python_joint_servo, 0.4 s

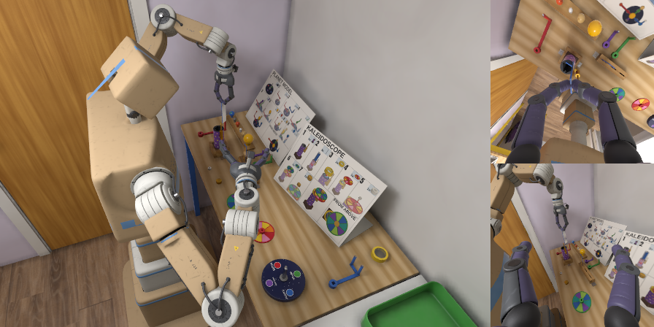R joints 26 56 3 144 -46 12 -164, 324 -126 403, 33 94 -7, 92 -33 -20, 126, tips 0 -74 146, 0 74 147. L joints 144 26 -137 99 -69 42 -83, 392 303 292, -3 4 -100, 60 -80 -5, 0, tips 0 6 146, 0 -8 146. Torso joints 488. Base. Camera 37 -848 1098, 27 66 -70, 93 -35 2
right.servo_j([0.459, 0.985, 0.050, 2.519, -0.797, 0.205, -2.870])
right.gripper.move(0.126)
right.move_thumb(0.000, -0.074, 0.146)
right.move_index(0.000, 0.074, 0.147)
left.servo_j([2.514, 0.461, -2.382, 1.734, -1.208, 0.736, -1.452])
left.gripper.move(0.000)
left.move_thumb(0.000, 0.006, 0.146)
left.move_index(0.000, -0.008, 0.146)
torso.move(0.488)
base.move(0.000, 0.000, 0.000)

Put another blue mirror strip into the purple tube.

right.servo_j([0.462, 0.984, 0.047, 2.518, -0.799, 0.204, -2.869])
left.servo_j([2.511, 0.598, -2.346, 1.919, -1.234, 0.623, -1.484])
left.move_thumb(0.000, -0.007, 0.139)
left.move_index(0.000, 0.009, 0.137)
